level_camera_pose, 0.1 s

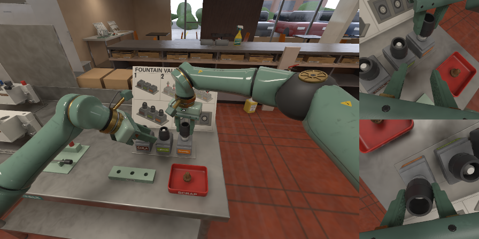R 21 373 437, 1 100 0, -94 1 33, 42. L -100 334 364, 62 70 37, 53 -2 -85, 40. Base. Head -7 36. Camera 485, 0 59 80, 100 0 0
R505593359501600500406501533042 L475583341562570537553498415040 B500500500 E500500

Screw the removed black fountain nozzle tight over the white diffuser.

R505598359501600500406501533032 L466583335561570536552498415040
